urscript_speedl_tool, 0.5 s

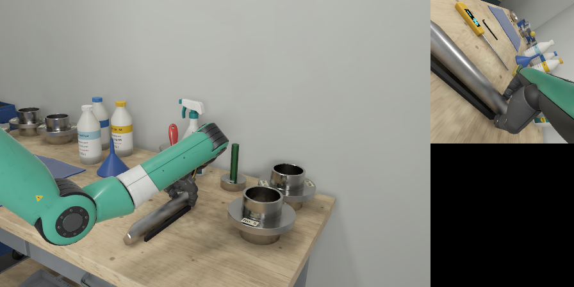R -77 489 947, 18 93 33, -87 -1 50, 17, tips 22 30 153, 23 81 155, 9 54 85. Camera 511, 1 31 95, 100 -4 0

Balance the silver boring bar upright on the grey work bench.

speedl(in_tool([-0.017, -0.021, -0.121, 0.05, -0.21, 0.08]), a=5)
rq_move(249)
set_thumb([0.000, 0.000, 0.000])
set_index([0.000, 0.000, 0.000])
set_middle([0.000, 0.000, -0.009])
